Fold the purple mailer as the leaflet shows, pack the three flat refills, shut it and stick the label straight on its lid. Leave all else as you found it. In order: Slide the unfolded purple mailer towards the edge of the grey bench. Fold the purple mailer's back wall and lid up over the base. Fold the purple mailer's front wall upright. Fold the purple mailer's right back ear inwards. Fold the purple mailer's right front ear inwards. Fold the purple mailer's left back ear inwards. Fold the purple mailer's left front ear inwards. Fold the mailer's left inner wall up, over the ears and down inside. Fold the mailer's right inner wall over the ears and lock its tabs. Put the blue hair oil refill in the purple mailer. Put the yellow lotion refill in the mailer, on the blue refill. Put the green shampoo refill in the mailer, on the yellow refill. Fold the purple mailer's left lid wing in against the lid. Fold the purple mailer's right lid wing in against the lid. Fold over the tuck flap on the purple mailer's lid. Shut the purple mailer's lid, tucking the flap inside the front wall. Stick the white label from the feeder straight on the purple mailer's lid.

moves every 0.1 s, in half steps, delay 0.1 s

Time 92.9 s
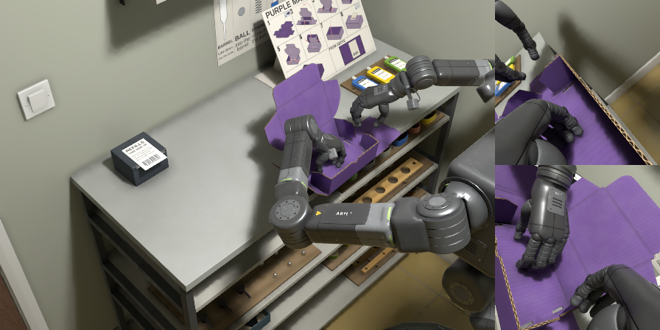C545 R579800601490599511401489507033t515523624i521571625m504571626r488572622l472574609e683769608 L554820571499600503422501437050t515485625i522420626m504421625r487421621l473419609e524777481

R454506547505488507500 Lt501494499i499503499
R475522524503494503500
R497528500
R515522484 Lt500498500i500504500
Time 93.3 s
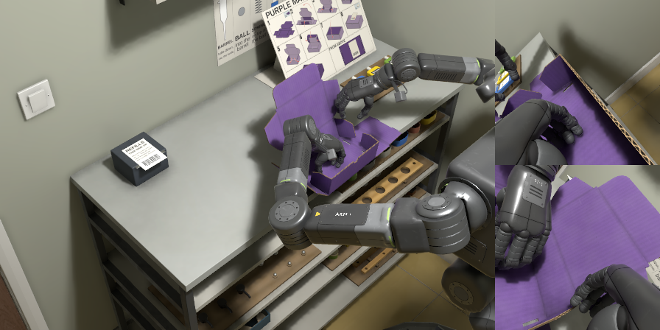C545 R573804607487598512401486501033t515523624i521571625m504571626r488572622l472574609e680771607 L553820570499600503422501437047t515483624i521419625m504423625r487421621l473419609e524777480

R525514476 Lt500499500i500503500m500499500
R524514474 Lt500500501
R519518479
R507518490 Lt500500501i500502500
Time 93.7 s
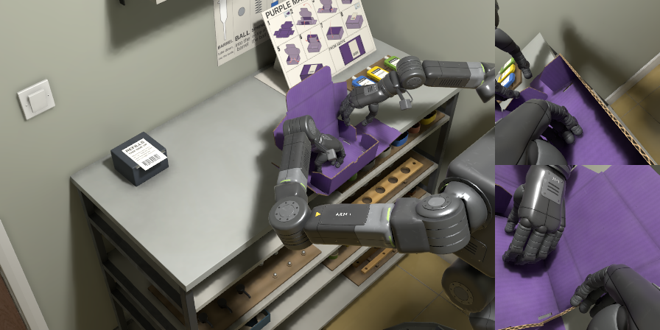C545 R578806603486598513401486502033t515523624i521572625m504571625r488572622l472574609e685772607 L553820570499600503422501437047t515483624i521420625m504422625r487421621l473419609e524777480

R500516497i500499500
Rm500501500
Rm500502500
Ri499498500m500503500
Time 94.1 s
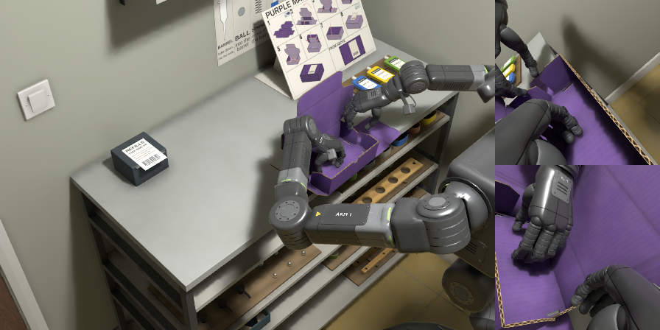C545 R578808602485598513401485502032t515523624i521572625m504569624r488572622l472574609e686773606 L553820570499600503422501437048t515483624i521420625m504422625r487421621l473419609e524777480

Rm500503501
Rm501504501 L497526494500498497500
Rm501504502 L501508493498490496500
Rm501505502 L505482494497482494500t500499500i500502500m500501500l500501500e490488485
Rl500500499 L503444491498482493500t502497500i500503500
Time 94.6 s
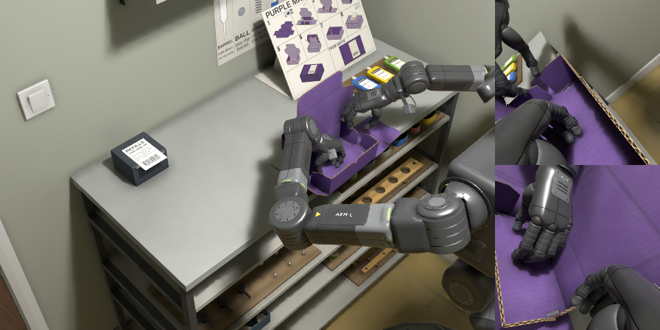C545 R578808602485598513401485502032t515523624i521571625m504569624r488572622l472574609e686773606 L554820570499600501425500434047t513483624i521421625m504422625r487421621l473419609e523776479

L495406490503490494500t501501500i500501500r500501500
Rm501505502 L492388485504496496500
Ri499497500l500500501 L488390481504498496500t500502500l500501500
Rm501505502 L472406466505498494500i500501500r500501500
